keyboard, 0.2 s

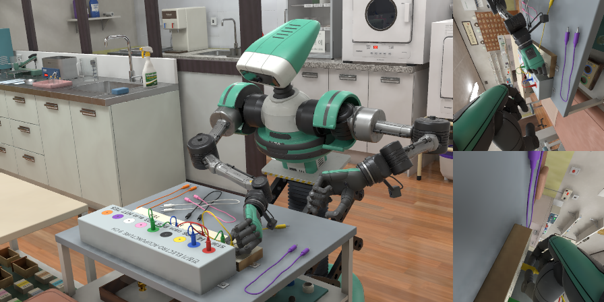R -27 635 1244, -80 42 -43, 48 1 -88, 0, tips 16 37 106, 18 57 108, 6 45 62, -10 43 56, -22 42 51. L 187 499 1128, -60 56 -57, 69 0 -72, 11, tips 17 -28 106, 17 -66 107, 7 -44 74, -10 -41 66, -21 -39 60. Base. Camera 676, -1 28 96, 100 5 0

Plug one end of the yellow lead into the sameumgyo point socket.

L> d3 r9 w20 i6 q8 l5
